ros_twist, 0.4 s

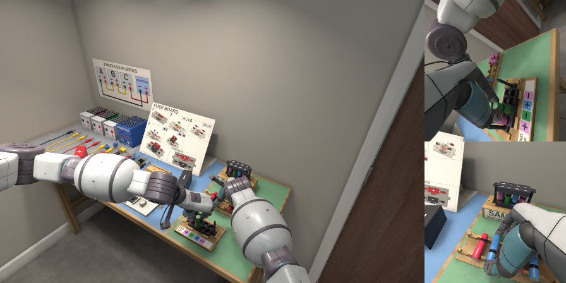R 822 54 896, -2 45 -89, 100 2 -1, 39, tips 21 17 153, 22 97 155, 8 56 79. L 650 53 944, 29 23 -93, -69 72 -4, 5, tips 22 -39 153, 24 -73 155, 9 -56 78. Base. Camera 144 -287 1622, 75 44 -50, 52 -85 4

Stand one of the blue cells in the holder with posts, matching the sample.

right_twist: {linear: {x: -0.029, y: -0.050, z: 0.134}, angular: {x: 0.12, y: -0.20, z: 0.21}}
right_gripper: {position: 0.024}
right_thumb: {thumb_x: 0.000, thumb_y: 0.000, thumb_z: 0.000}
right_index: {index_x: 0.000, index_y: 0.000, index_z: 0.000}
right_middle: {middle_x: 0.000, middle_y: 0.000, middle_z: 0.000}
left_twist: {linear: {x: 0.000, y: 0.000, z: 0.000}, angular: {x: 0.00, y: 0.00, z: 0.00}}
left_gripper: {position: 0.007}
left_thumb: {thumb_x: 0.000, thumb_y: 0.011, thumb_z: 0.002}
left_index: {index_x: -0.001, index_y: -0.011, index_z: 0.003}
left_middle: {middle_x: 0.000, middle_y: 0.000, middle_z: 0.000}
cmd_vel: {linear: {x: 0.000, y: 0.000}, angular: {z: 0.000}}
